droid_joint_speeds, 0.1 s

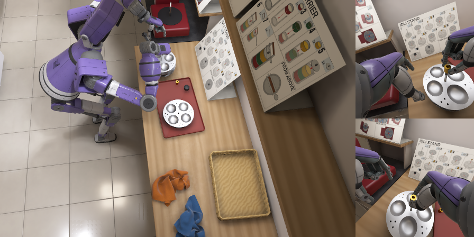R joints 102 32 -44 126 59 -97 79, 490 -15 176, -2 44 -90, 100 5 0, 6, tips 15 31 124, 16 59 125, 6 44 69, -10 41 61. L joints 134 53 -76 130 73 -83 86, 484 92 184, 2 -27 -96, -100 -6 -1, 52, tips 15 -1 124, 15 -92 125, 6 -44 74, -10 -40 66. Torso joints 289. Base. Camera 245 -1101 1551, 16 41 -90, 97 -22 7

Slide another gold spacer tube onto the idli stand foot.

[-0.05, 0.00, -0.03, 0.00, -0.05, 0.04, -0.01, 1.00, 0.000, 0.000, 0.000, 0.000, 0.000, 0.000, 0.000, 0.000, 0.000, 0.000, 0.000, 0.000, 0.00, 0.00, 0.00, 0.00, 0.00, 0.00, 0.00, 0.47, 0.000, 0.000, 0.000, 0.000, 0.000, 0.000, 0.000, 0.000, 0.000, 0.000, 0.000, 0.000, 0.000, 0.000, 0.000, 0.00]
